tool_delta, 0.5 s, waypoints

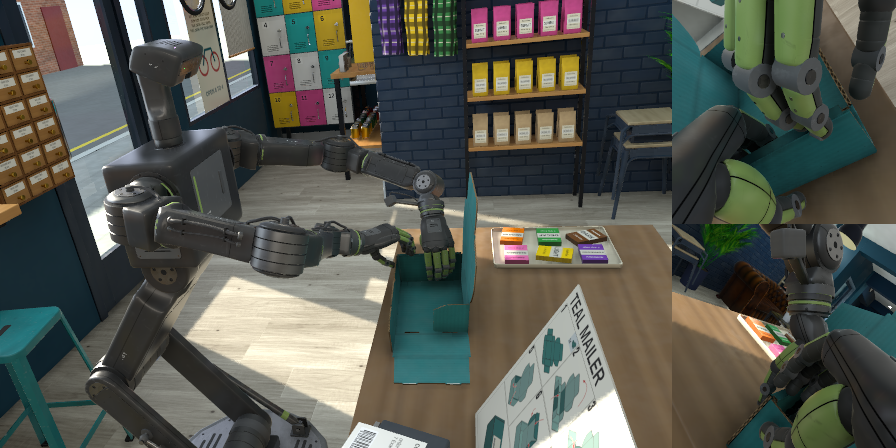R 79 625 1196, 48 84 24, 75 -54 39, 34, tips 15 23 124, 21 71 125, 4 72 126, -13 71 121, -27 74 109. L 160 679 1196, -1 100 -2, 3 2 100, 21, tips 15 -29 125, 21 -64 125, 4 -65 125, -13 -66 122, -28 -67 110. Base. Camera 1523, -5 40 92, 99 12 0

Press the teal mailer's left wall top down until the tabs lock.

R509497479505500500496t500500500i500500500m499493498r500500500l500500500 L499500500500500500499t500500500i500500500m500500500r500500500l500500500 B500500501
